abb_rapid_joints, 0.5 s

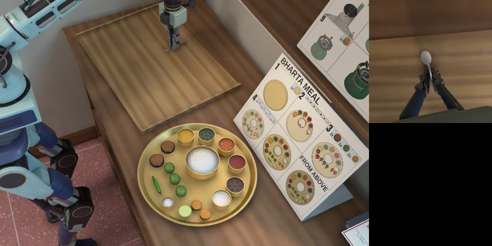R joints -11 67 10 56 -10 57 2, 664 175 28, 0 2 -100, 31 -95 -2, 7. Torso joints 407. Base. Camera 181 -1020 1151, 25 56 -79, 91 -41 -1
MoveAbsJ [-10.5,67.4,9.8,55.9,-9.7,57.2,1.7], vmax, fine, tool0;
g_MoveTo 7.1;
Set_torso [406.8];
Set_base [0.0,0.0,0.0];

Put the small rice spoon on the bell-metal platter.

MoveAbsJ [-7.9,62.2,10.3,61.1,-9.3,57.7,-0.2], vmax, fine, tool0;
g_MoveTo 0.0;
Set_base [0.1,0.0,0.0];
